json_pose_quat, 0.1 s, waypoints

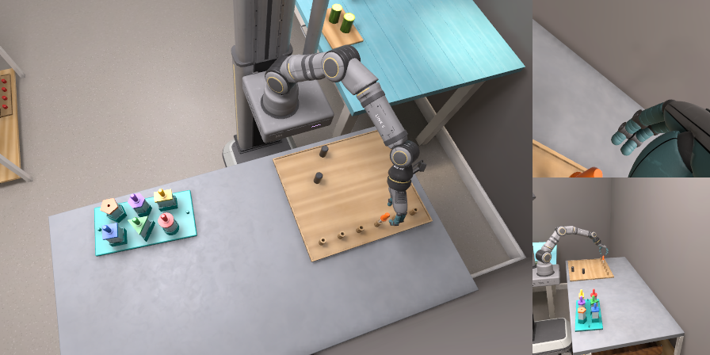R 615 166 966, 0 0 -100, 96 -27 0, 42, tips 13 12 104, 20 67 105, 5 67 105. Base. Camera 802 -363 1988, -38 17 -91, 33 94 4
{"arm": {"position": [0.615, 0.166, 0.966], "rotation": [0.001, 0.798, 0.603, 0.002], "gripper": 0.042, "thumb": [0.013, 0.012, 0.104], "index": [0.020, 0.067, 0.105], "middle": [0.005, 0.067, 0.105]}, "base": [0.000, 0.000, 0.000]}

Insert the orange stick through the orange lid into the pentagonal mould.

{"arm": {"position": [0.614, 0.164, 0.966], "index": [0.021, 0.066, 0.105]}}
